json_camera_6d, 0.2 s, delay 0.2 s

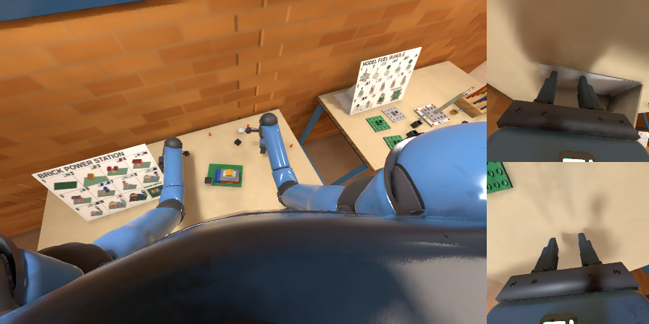R 108 -78 900, 0 43 90, 6 -90 43, 40. L -424 44 892, -48 54 70, 36 84 -41, 40. Base. Camera 1582, 0 -44 -90
{"right": {"position": [0.108, -0.078, 0.900], "rotation": [-0.998, -0.054, 0.028, 0.061, -0.899, 0.433], "gripper": 0.040}, "left": {"position": [-0.424, 0.044, 0.892], "rotation": [0.804, -0.053, 0.592, 0.355, 0.841, -0.407], "gripper": 0.040}, "base": [0.000, 0.000, 0.000]}

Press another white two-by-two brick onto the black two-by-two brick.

{"right": {"position": [0.108, -0.078, 0.901], "rotation": [-0.998, -0.055, 0.028, 0.061, -0.899, 0.434], "gripper": 0.040}, "left": {"position": [-0.365, 0.026, 0.907], "rotation": [0.812, -0.050, 0.581, 0.346, 0.844, -0.411], "gripper": 0.041}, "base": [0.000, 0.000, 0.000]}
